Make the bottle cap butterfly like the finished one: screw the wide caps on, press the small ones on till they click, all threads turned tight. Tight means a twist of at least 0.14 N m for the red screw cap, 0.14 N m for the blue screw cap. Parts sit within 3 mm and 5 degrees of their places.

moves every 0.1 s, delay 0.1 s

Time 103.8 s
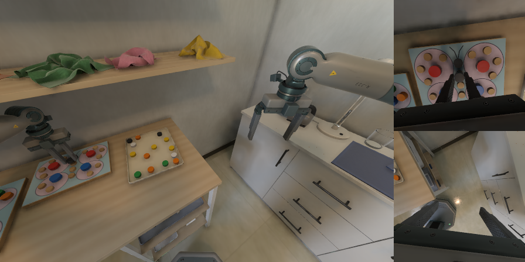C540 R569588345500600500600500500128e642534303 L342635351500600500584500555030e339566266

L501510499
L501506499
L501502499
L501501499500500500510
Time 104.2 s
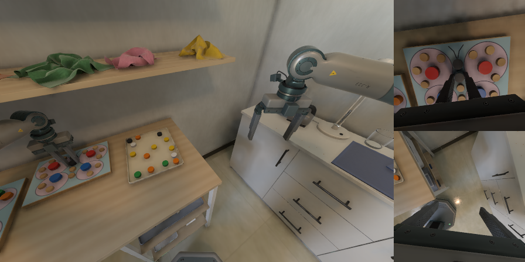C540 R569588345500600500600500500128e642534303 L342639351500600500584500555030e340567266

L501501499500500500506
hold
hold
L501496499
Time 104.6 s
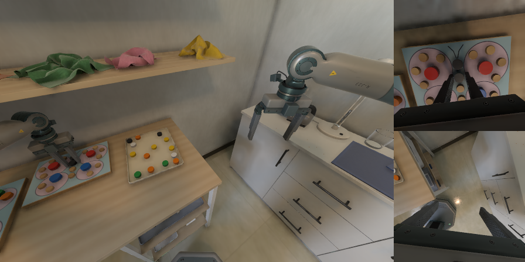C540 R569588345500600500600500500128e642534303 L343640351500600500584500555036e340568266

L501487499
L501479499
L500481499
hold
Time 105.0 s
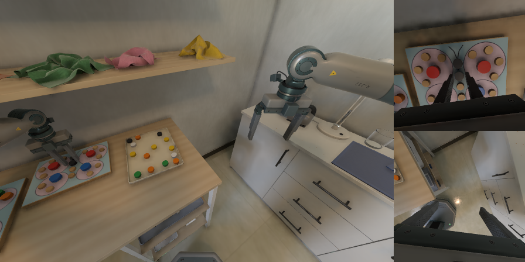C540 R569588345500600500600500500128e642534303 L343636351500600500584500555036e339567266

L500497499
hold
L501499500500500500478
hold
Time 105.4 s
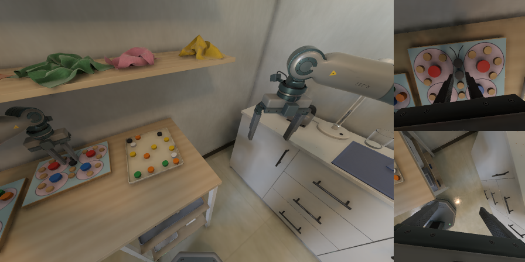C540 R569588345500600500600500500128e642534303 L342635351500600500584500555036e339566266

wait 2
L501499499
L501502499
L501505499
L501512499
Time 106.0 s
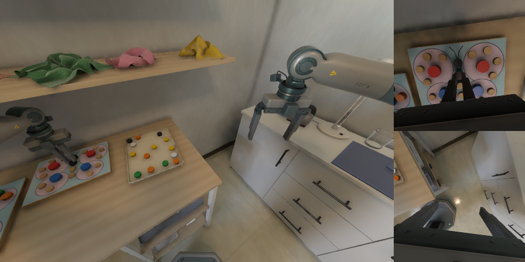C540 R569588345500600500600500500128e642534303 L342635351500600500584500555014e339566266

L501517499
L501515499
L500514499
hold
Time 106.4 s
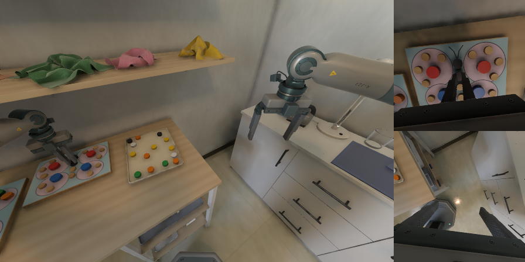C540 R569588346500600500600500500128e641534303 L342637352499600501583500555014e339567266

hold
hold
L500504499
L501494499
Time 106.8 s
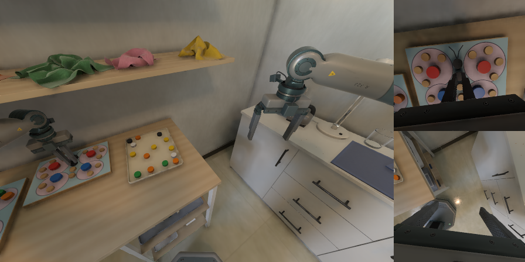C540 R569588346500600500600500500128e641534304 L342637352499600500583500555014e339567267

L508486503
L517479509
L531481516
L541489523500500500525
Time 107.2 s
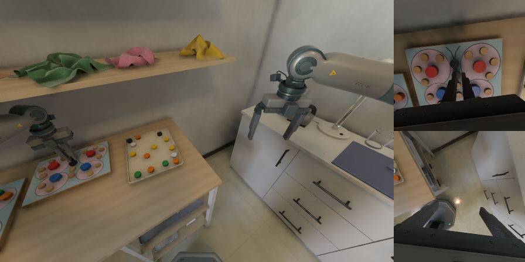C540 R569588346500600500600500500128e642534303 L346633353500600500584500555014e340567267

L551497530
L556499534
L559499535
L560498535
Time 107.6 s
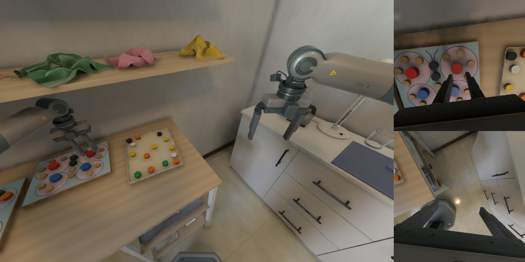C540 R569588346500600500600500500128e641534303 L360632362500600500583500555039e345570279

L560498535
L560499535
L560499536
L560499535
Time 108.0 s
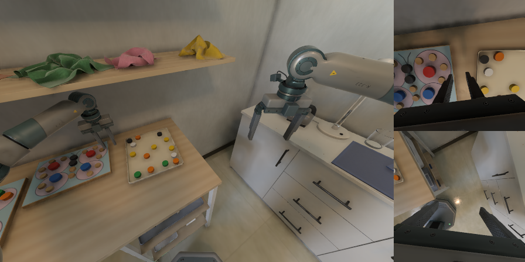C540 R569588345500600500600500500128e641534303 L383632376500600499583500555039e355574294

L559499536
L560499535
L559499535
L560498535
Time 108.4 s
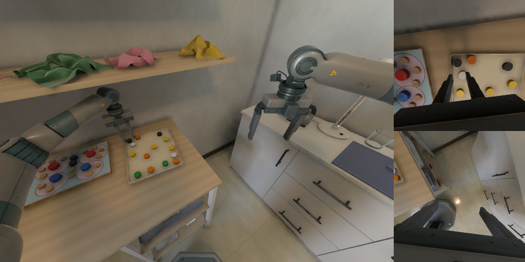C540 R569588345500600500600500500128e641534302 L403632389500600499583501555039e368576310

L559499535
L559499535
L554505532
L549510529
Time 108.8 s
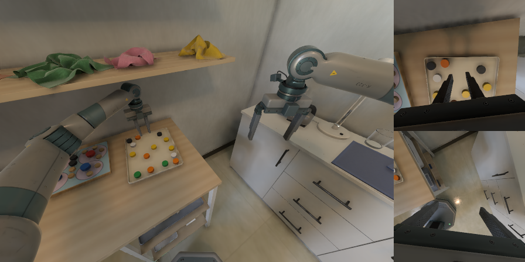C540 R569588345500600500600500500128e641534302 L421632400500600499583501555039e386575324

L538513522
L528511517
L517507509
L509504505
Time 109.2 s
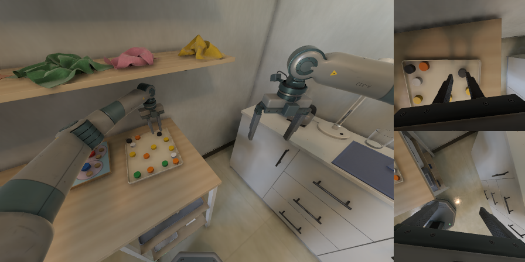C540 R569588345500600500600500500128e641534302 L436636410500600499583501555039e401575332

hold
hold
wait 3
L499500498
L498500498
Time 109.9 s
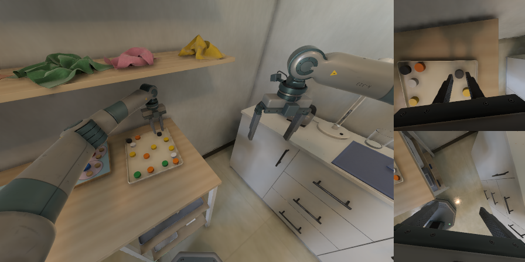C540 R569588345500600500600500500128e641534302 L438637411500600500584500555039e404575333

hold
hold
hold
L499506499
L499512499
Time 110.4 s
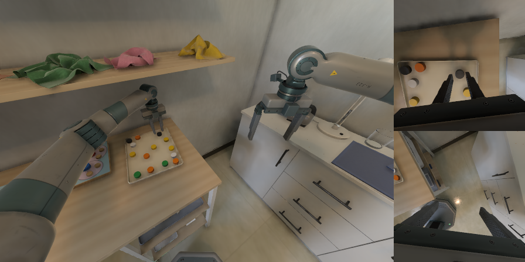C540 R569588345500600500600500500128e641534302 L438637411500600500584500555039e404575333

L499515499
L500512499
L500508499
hold
